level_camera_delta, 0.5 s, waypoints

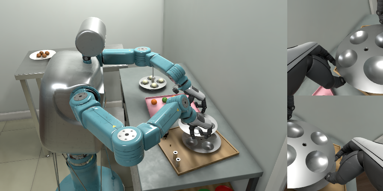R 229 712 785, 2 99 12, 100 -2 -6, 23, tips 13 20 124, 15 73 125, 6 43 74. L 245 713 961, 1 99 -12, -100 2 9, 22, tips 14 -21 124, 15 -73 125, 6 -44 74. Base. Camera 793, -1 54 84, 100 2 0

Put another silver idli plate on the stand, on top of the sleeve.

R472452607500484500498t505502500i500499500m500501500 L446452604500484501498t501498500i501501500m500500499
